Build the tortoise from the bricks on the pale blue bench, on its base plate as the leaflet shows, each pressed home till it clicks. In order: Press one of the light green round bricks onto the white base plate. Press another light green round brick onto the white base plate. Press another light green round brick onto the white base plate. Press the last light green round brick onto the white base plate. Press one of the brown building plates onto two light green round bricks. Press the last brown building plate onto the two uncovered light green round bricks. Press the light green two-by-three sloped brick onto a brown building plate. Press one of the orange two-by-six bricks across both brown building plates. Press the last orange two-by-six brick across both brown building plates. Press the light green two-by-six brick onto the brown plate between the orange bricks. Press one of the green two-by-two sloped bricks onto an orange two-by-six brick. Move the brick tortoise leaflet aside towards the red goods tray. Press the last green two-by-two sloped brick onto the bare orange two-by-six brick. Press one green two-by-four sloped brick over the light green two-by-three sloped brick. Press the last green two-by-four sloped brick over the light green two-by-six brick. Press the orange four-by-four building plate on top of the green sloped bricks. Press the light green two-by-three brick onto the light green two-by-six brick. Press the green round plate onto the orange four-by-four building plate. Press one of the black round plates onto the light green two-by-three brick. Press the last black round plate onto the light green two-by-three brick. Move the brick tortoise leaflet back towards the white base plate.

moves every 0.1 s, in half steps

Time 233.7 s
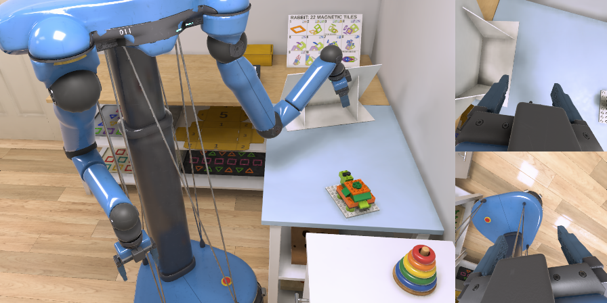C538 R424752426500600500417500444094e378679489 L608693579536588532512530405080e531689525

L510474606514500497500
L510472606516500498500
L510472606516500498500
L510472606514502497500
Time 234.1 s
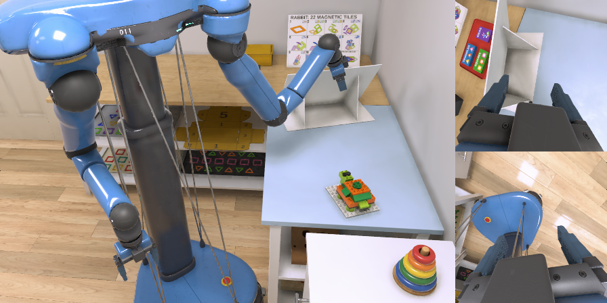C538 R424752426500600500417500444094e378679489 L610687602537583541512539409080e536683535

L510472606514502497500
L510472600514500497500
L510474594514500497500
L508478579511500497500
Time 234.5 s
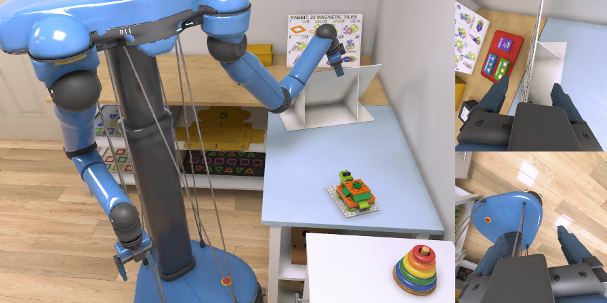C538 R424752426500600500417500444094e378679489 L612681624539578548512548413080e540676546

L507482559508500497500
L505490532
hold
hold
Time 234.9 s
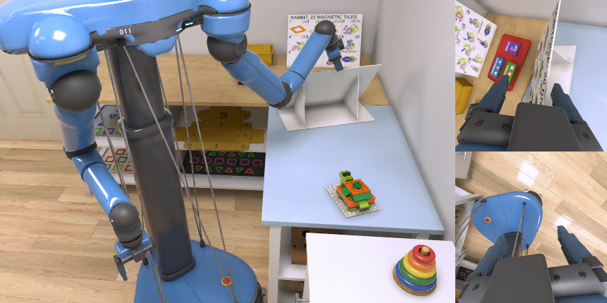C538 R424752426500600500417500444094e378679489 L613680630540577550512550414080e541673550

hold
hold
hold
L506520500
L508540500500502500500
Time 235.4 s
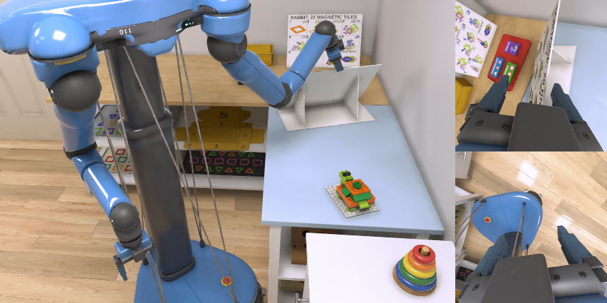C538 R424752426500600500417500444094e378679489 L614681630540577550512550414080e541674550

L507554498
L503556500
L500546500
L500530500
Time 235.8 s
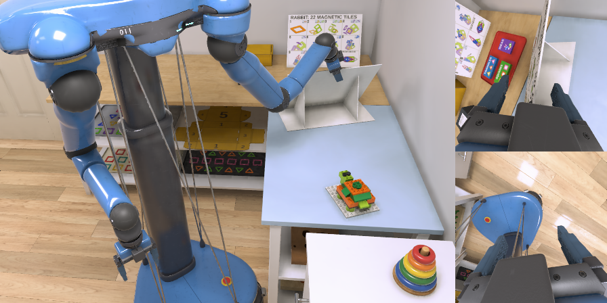C538 R424752426500600500417500444094e378679489 L615693630540577550511550414080e539676547

L500514500
L499506499
hold
L500500500500500500460
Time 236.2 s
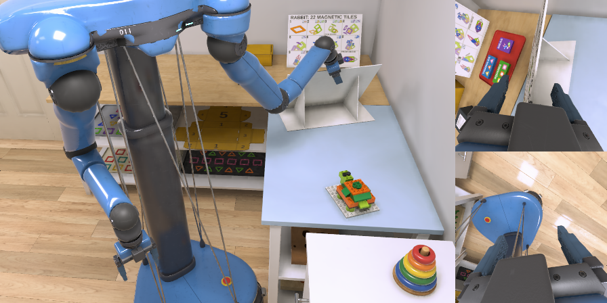C538 R424752426500600500417500444094e378679489 L614695630541577550512550414080e538677547

L500498500500500500460
L500498500500500500460
L500498500500500500460
L500500500500500500460
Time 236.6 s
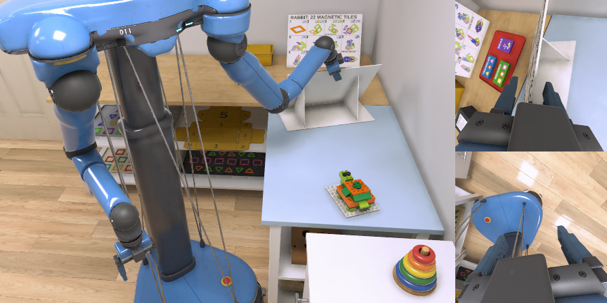C538 R424752426500600500417500444094e378679489 L615695630541577550512550414041e538677547

L500500500500500500460
hold
hold
hold
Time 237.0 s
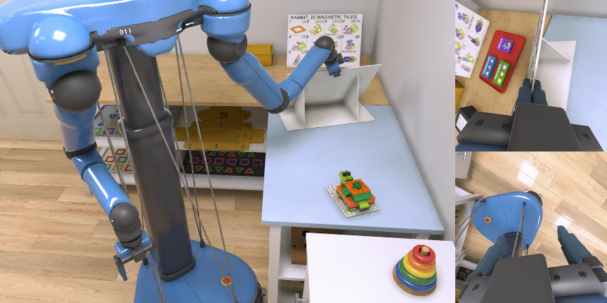C538 R424752426500600500417500444094e378679489 L615695630541576550512550414007e538677547

hold
L500494500
L500468500
L500438497501498501500
L504434487503484500500
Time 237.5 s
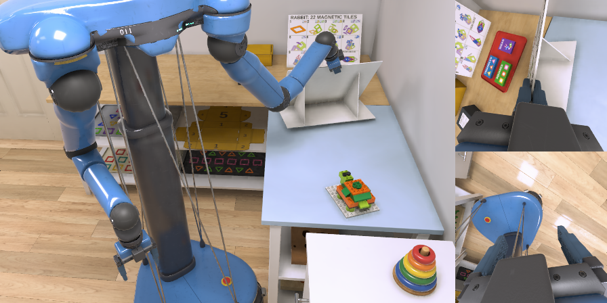C538 R424752426500600500417500444094e378679489 L615689630540577550512550414007e540675548

L508450474501470499500
L510470469501464499500
L512484467501464499500
L510494469501464499500
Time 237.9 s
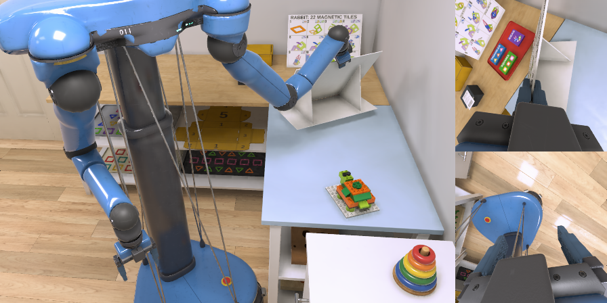C538 R424752426500600500417500444094e378679489 L617682623526577559534550420007e546673545

L509496467501464501500
L509498467501464501500
L509498467501464499500
L509500464501464499500
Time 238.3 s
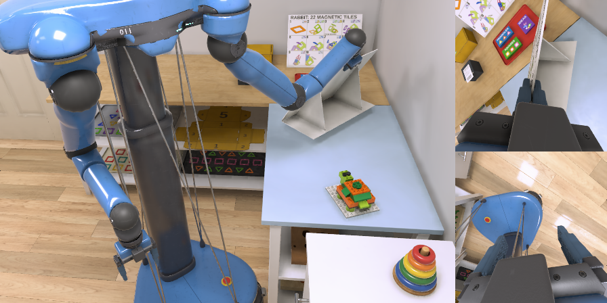C538 R424752426500600500417500444094e378679489 L618682616508577564555550433007e553670540

L509500464501464501500
L509502464501464501500
L509502464500464500500
L507502463500464500500
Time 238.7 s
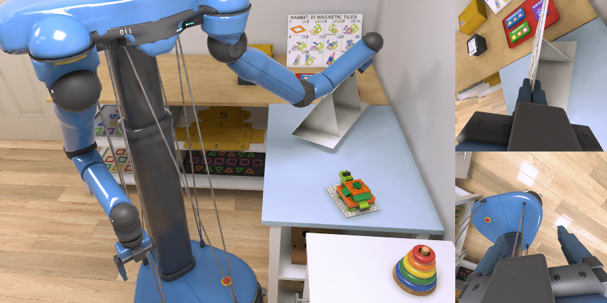C538 R424752426500600500417500444094e378679489 L621683609489577563572550452007e560665537

L507500463500464500500
L509500462500462500500
L510500463501462501500
L510500463501464501500
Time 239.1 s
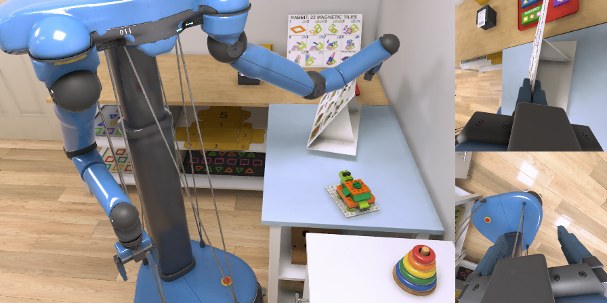C538 R424752426500600500417500444094e378679489 L623683600471576558583550475007e568657536

L509500464500468500500
L505498477500480500500
hold
L499498499
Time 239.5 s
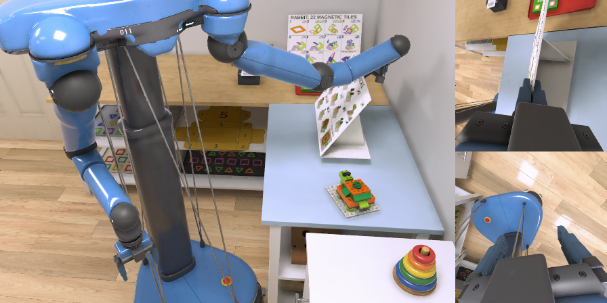C538 R424752426500600500417500444094e378679489 L624684595462576552586550489007e572650536

L499498499500500500500
hold
L499500499
L500512500
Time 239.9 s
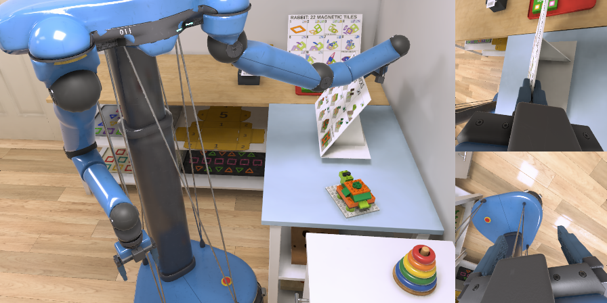C538 R424752426500600500417500444094e378679489 L624684595462577552586550489007e572651536

L500526500
L499534501
L499536499
L499530499499500501500
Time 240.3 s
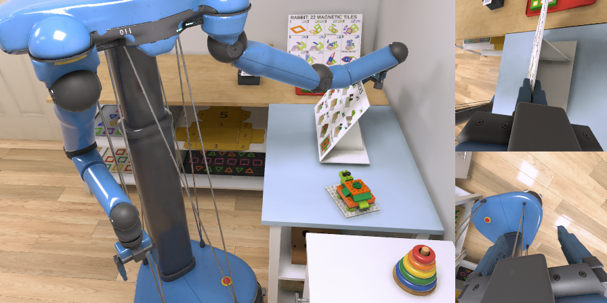C538 R424752426500600500417500444094e378679489 L624691596463576552586550489007e572651535

L499520499
L500512500
L499508499
hold
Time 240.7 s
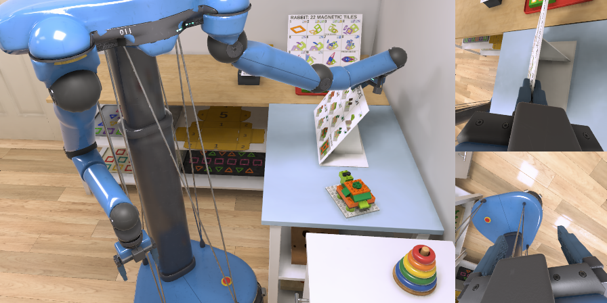C538 R424752426500600500417500444094e378679489 L624695596462576552586550489007e572651535

hold
hold
L500500500500498500540
L500500500500498500540
L499500501500500500540
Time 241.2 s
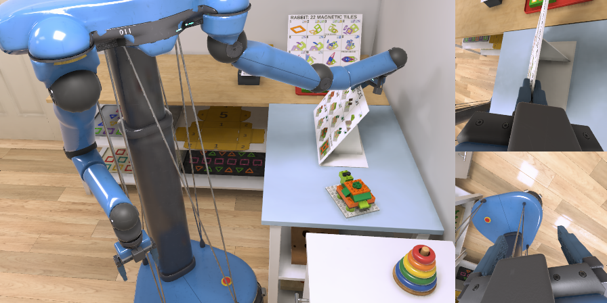C538 R424752426500600500417500444094e378679489 L624695595462576552586550489007e572651535

L497500500500500500540
L499500499500500500540
L500500500500500500534
hold
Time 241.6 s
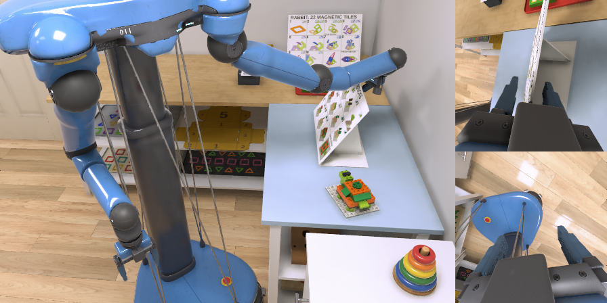C538 R424752426500600500417500444094e378679489 L624695595462576552586550489047e572652535

hold
hold
hold
L500488500
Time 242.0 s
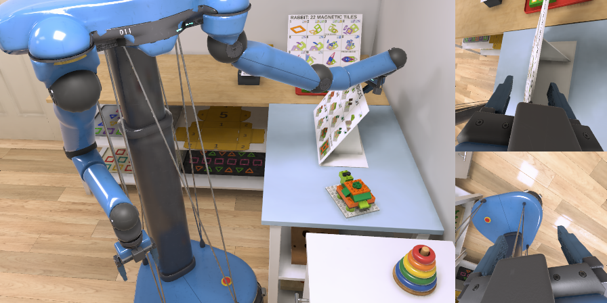C538 R424752426500600500417500444094e378679489 L624695596462576552586550489065e572651535

L500468500
L500444500
L500424500
L497432497503500494529
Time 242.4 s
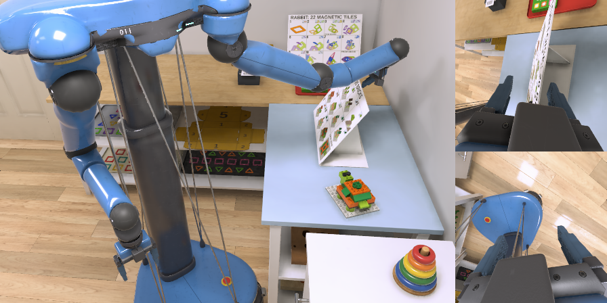C538 R424752426500600500417500444094e378679489 L624684596462576552586550489065e572650536

L494464495508500483500
L493492496513500474500
L494502500516500474500
L492500500518498475500
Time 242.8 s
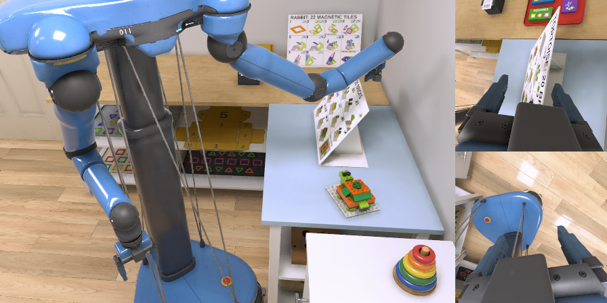C538 R424752426500600500417500444094e378679489 L623680595475577559593536492089e567660533

L486492495516496477500
L477486487515496475500
L471480481513498477500
L468478478514498480500
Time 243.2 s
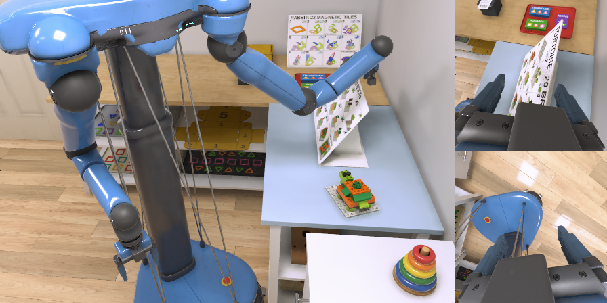C538 R424752426500600500417500444094e378679489 L618677592488573567598519498094e559670528

L467476477515500481500
L467476477515500481500
L465476476515500481500
L465484476515500484500
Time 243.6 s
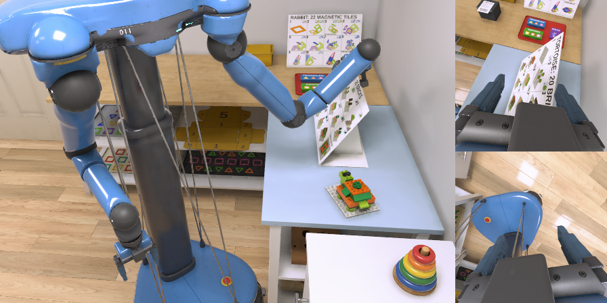C538 R424752426500600500417500444094e378679489 L612672588497567574600505499094e550679523

L470496477514500485500
L478502485510500490500
L490502493
hold
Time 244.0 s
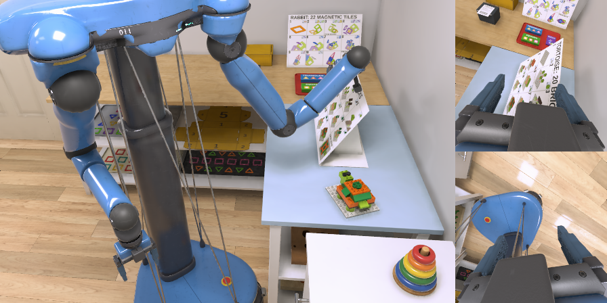C538 R424752426500600500417500444094e378679489 L606671584504561579600496498094e543684519

L501500501501500501500
hold
hold
hold
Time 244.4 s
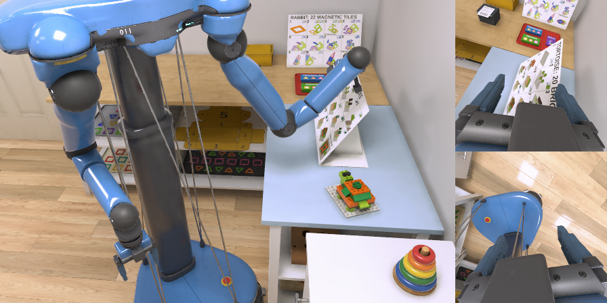C538 R424752426500600500417500444094e378679489 L606671584504560580600496498094e543684519

hold
L500500500
hold
hold
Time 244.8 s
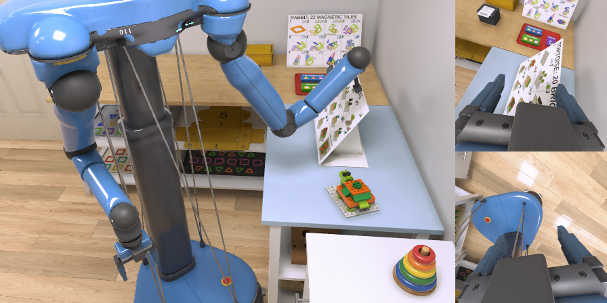C538 R424752426500600500417500444094e378679489 L606671584504560580600496498094e543684519

hold
hold
hold
hold
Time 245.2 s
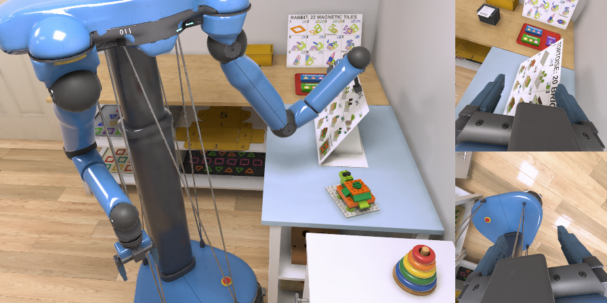C538 R424752426500600500417500444094e378679489 L606671584504560580600496498094e543684519

done
